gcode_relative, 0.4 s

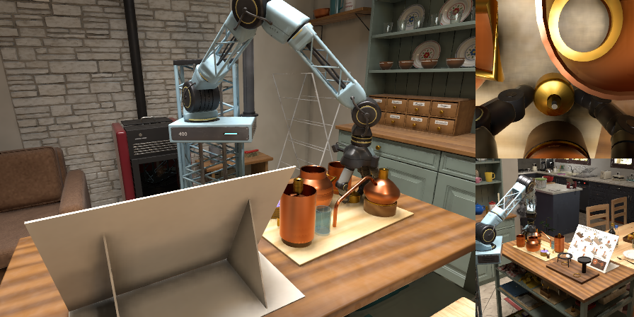R 399 591 33, -9 -3 -100, -62 78 3, 45, tips 0 -37 176, 30 120 161, 0 32 178, -30 120 161. Camera 1348 331 436, -95 -13 -28, -12 99 -3

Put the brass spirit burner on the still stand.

G91 G1 X0.2 Y0.2 Z5.0 A0.0 B0.0 C0.0 S28.8
M100 (thumb) 0.0 8.3 -2.0
M100 (index) 0.0 -11.4 10.1
M100 (middle) 0.0 -11.2 -3.3
M100 (ring) 0.0 -11.4 10.1
